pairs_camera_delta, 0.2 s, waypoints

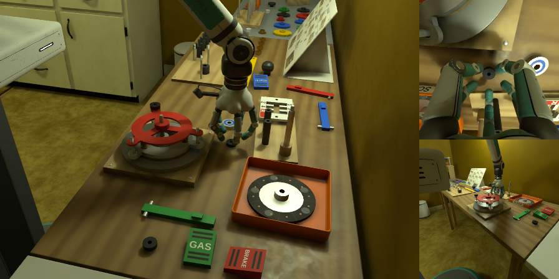R 63 -16 1037, -2 83 56, 89 -24 39, 48, tips 0 -32 146, 30 -10 146, 19 26 146, -19 26 146, -31 -10 146. Camera 613, 2 -82 -56

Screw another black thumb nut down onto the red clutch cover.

position x=-1 y=+16 z=+11 rotation rx=+0.0 ry=-0.5 rz=-0.2 grip=-8 thumb thumb_x=+0 thumb_y=+4 thumb_z=+0 index index_x=-4 index_y=+1 index_z=+0 middle middle_x=-3 middle_y=-4 middle_z=+0 ring ring_x=+3 ring_y=-3 ring_z=+0 little little_x=+3 little_y=+1 little_z=+0
